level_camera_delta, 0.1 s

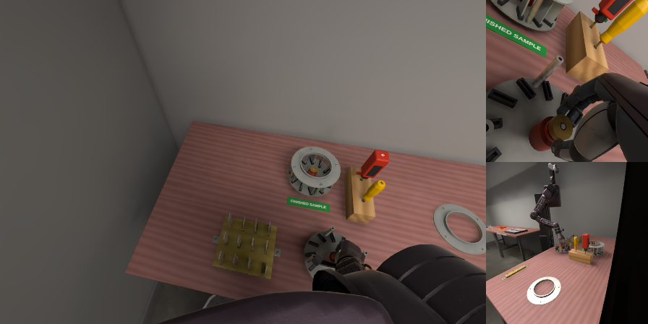R 288 729 139, 0 100 0, 59 0 80, 26, tips 8 20 104, 20 57 105, 6 59 105, -8 33 52, -18 33 47. Base. Head -14 56. Camera 797, 0 83 55, 100 0 0

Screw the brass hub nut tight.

R500500500500479500510t505495501i500506499m500503501r500500502l500500501 B500500500
